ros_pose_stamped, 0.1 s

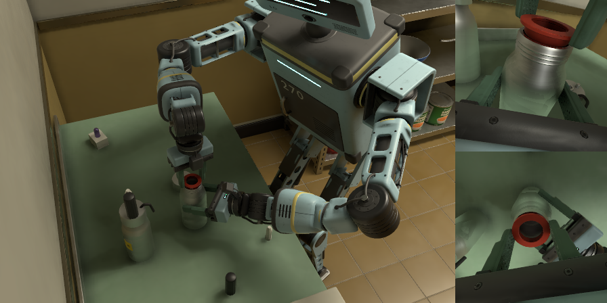R 536 -8 188, 1 0 -100, -98 18 -1, 51. L 536 -9 106, 50 -84 -21, -86 -52 0, 75. Base. Camera 988 685 1096, -46 -55 -70, -77 64 0
right_pose: {position: {x: 0.5357, y: -0.0075, z: 0.1875}, orientation: {x: -0.641, y: 0.768, z: -0.004, w: 0.002}}
right_gripper: {position: 0.0513}
left_pose: {position: {x: 0.5361, y: -0.0089, z: 0.1057}, orientation: {x: 0.677, y: -0.381, z: 0.547, w: 0.311}}
left_gripper: {position: 0.0751}
base: {forward: 0.0000, left: 0.0000, turn_left: 0.000}

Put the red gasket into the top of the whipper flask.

right_pose: {position: {x: 0.5357, y: -0.0075, z: 0.1815}, orientation: {x: -0.641, y: 0.767, z: -0.004, w: 0.003}}
right_gripper: {position: 0.0455}
left_pose: {position: {x: 0.5349, y: -0.0087, z: 0.1008}, orientation: {x: 0.681, y: -0.383, z: 0.542, w: 0.310}}
left_gripper: {position: 0.0628}
base: {forward: -0.0002, left: 0.0002, turn_left: 0.000}
